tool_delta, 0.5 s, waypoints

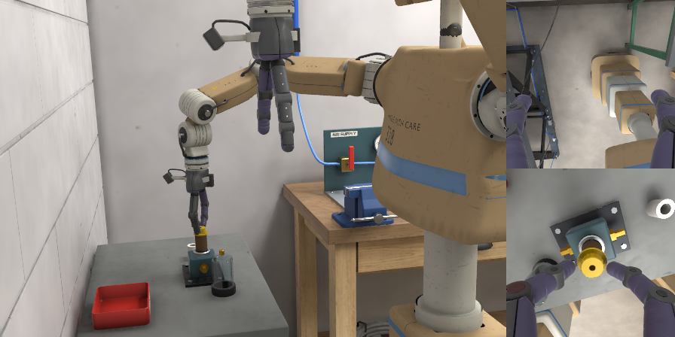R -151 461 1487, 0 100 0, 21 0 98, 33, tips 0 -25 146, 0 25 146. L 24 123 802, 0 100 0, -18 0 98, 126, tips 0 75 146, 0 -74 147. Base. Camera 1457, -1 21 98, 100 4 0

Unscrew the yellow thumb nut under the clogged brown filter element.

R500499500500500622499t500500500i500500500 L500500500500500500500 B500500500
